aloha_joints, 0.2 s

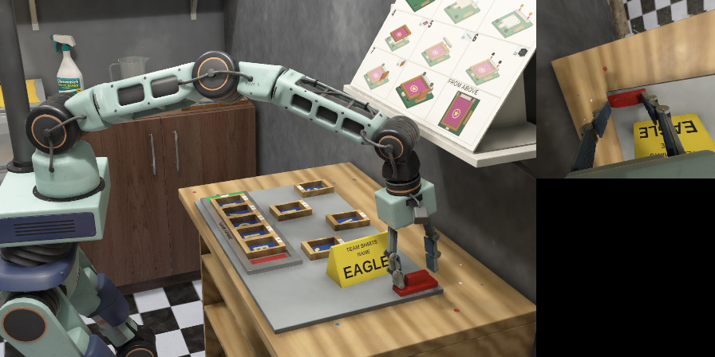R joints 16 67 -27 44 34 63 37, 706 -298 57, 21 0 -98, -95 -25 -21, 67. Torso joints 378. Camera 256 -1281 723, 15 90 -41, 99 -16 0
[0.280, 1.177, -0.473, 0.764, 0.591, 1.099, 0.650, 0.49, 0.378]

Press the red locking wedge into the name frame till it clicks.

[0.281, 1.180, -0.472, 0.765, 0.592, 1.094, 0.650, 0.49, 0.378]
